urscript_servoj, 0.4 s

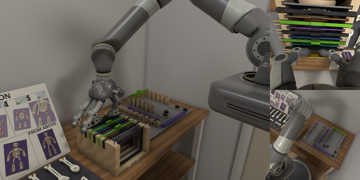R joints 0 55 44 102 -67 54 -40, 517 302 132, 0 -1 -100, -14 99 0, 30, tips 0 -28 157, 30 126 155, 0 25 159, -30 126 155. Torso joints 884. Base. Camera -159 740 559, 70 -62 -35, -65 -76 4
servoj([-0.0024, 0.9677, 0.7710, 1.7822, -1.1734, 0.9396, -0.7052])
rq_move(205)
set_thumb([0.000, -0.028, 0.157])
set_index([0.030, 0.126, 0.155])
set_middle([0.000, 0.025, 0.159])
set_ring([-0.030, 0.126, 0.155])
set_torso([0.884])
set_base([0.000, 0.000, 0.0000])

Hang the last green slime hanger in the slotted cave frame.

servoj([0.1088, 0.8964, 0.8156, 1.7883, -1.1212, 1.0035, -0.8535])
rq_move(204)
set_thumb([0.000, -0.028, 0.158])
set_index([0.030, 0.125, 0.156])
set_middle([0.000, 0.026, 0.160])
set_ring([-0.030, 0.126, 0.156])
set_base([0.000, 0.000, -0.0001])
